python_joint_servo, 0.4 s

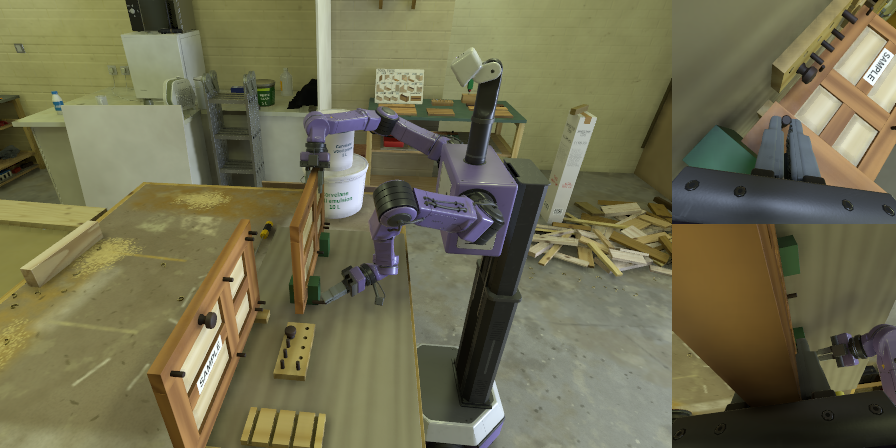R joints 112 19 83 72 95 94 114, 554 12 284, 0 38 -93, -100 0 0, 28. L joints 121 28 17 133 -16 115 -125, 478 314 79, 82 50 -29, -1 51 86, 9. Torso joints 787. Base. Camera 358 1207 866, 9 -86 -51, -99 -10 0
right.servo_j([1.960, 0.332, 1.443, 1.254, 1.662, 1.649, 1.984])
right.gripper.move(0.028)
left.servo_j([2.108, 0.483, 0.291, 2.323, -0.285, 2.009, -2.187])
left.gripper.move(0.009)
torso.move(0.787)
base.move(0.000, 0.000, 0.000)

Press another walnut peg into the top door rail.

right.servo_j([1.935, 0.336, 1.442, 1.255, 1.665, 1.626, 1.984])
right.gripper.move(0.018)
left.servo_j([2.103, 0.494, 0.307, 2.275, -0.258, 1.945, -2.204])
left.gripper.move(0.000)
